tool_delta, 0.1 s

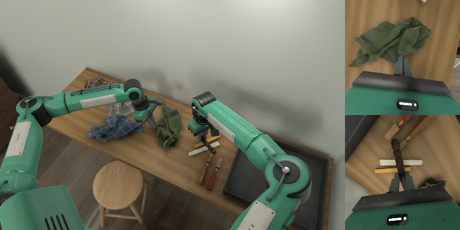R 125 857 519, 5 100 -7, -84 0 -54, 18. L -80 882 599, 35 92 -16, -47 2 -88, 2. Base. Camera 927, 0 80 60, 100 0 0

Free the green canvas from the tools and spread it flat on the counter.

R504489498501498485482 L501501505500500500499 B500500500
